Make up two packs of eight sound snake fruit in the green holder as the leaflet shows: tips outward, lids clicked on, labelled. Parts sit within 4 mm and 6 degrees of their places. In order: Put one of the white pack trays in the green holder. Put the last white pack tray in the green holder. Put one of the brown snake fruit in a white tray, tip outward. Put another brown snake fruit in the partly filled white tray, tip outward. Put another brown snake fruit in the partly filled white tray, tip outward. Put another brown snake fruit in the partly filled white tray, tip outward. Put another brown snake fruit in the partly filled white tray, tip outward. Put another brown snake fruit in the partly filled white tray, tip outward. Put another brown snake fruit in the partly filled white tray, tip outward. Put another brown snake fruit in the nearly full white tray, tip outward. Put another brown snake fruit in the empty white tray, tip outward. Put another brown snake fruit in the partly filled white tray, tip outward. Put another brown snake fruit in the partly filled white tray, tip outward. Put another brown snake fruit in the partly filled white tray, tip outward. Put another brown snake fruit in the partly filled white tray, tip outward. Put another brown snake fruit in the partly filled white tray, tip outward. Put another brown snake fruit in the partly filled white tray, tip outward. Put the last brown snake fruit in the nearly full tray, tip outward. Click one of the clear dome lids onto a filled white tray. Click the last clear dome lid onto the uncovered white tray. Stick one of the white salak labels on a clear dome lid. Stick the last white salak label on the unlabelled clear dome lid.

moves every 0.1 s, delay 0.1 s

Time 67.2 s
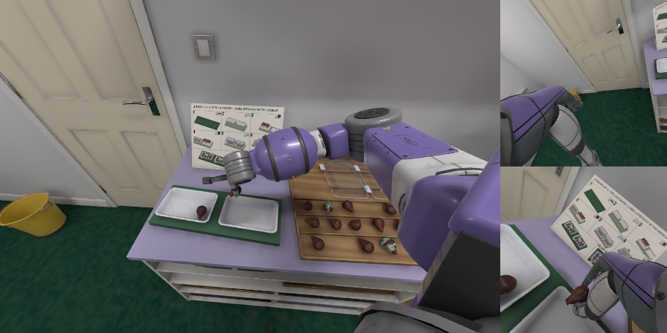C543 R485621351500600500483500599019t515524624i515570625m507545563r490543556e562551329 L366547223500600500556500417096t515512623i521394624m504394625r487393622e400558163 E466542

R445501488500481501500e462505505
R446502487500481500500e462504503
R445502486500480501500e461503501
R448502486501481501500e463503499
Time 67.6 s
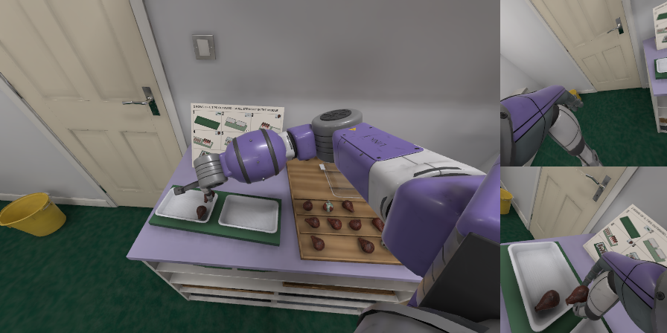C543 R461622345500600499456501590019t515524624i515570625m507545563r490543556e545553330 L366547223500600500556500417096t515512623i521394624m504394625r487393622e400558163 E466542

R459501488501485501500e470502498
R473501492500490500500
R486501496
hold
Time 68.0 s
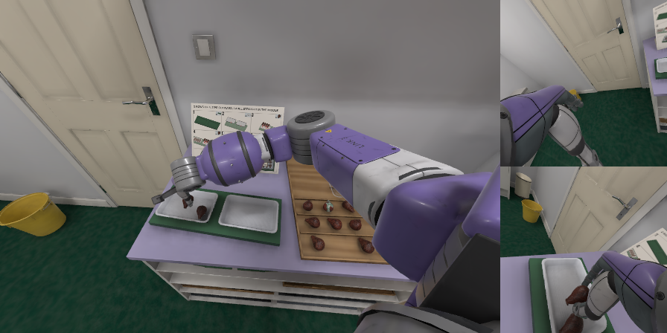C543 R448622342501600500442500581019t515524624i515570625m507545563r490543556e535553329 L366547223500600500556500417096t515512623i521394624m504394625r487393622e400558163 E466542

R501500500500500501500
R501500500
hold
R500502500
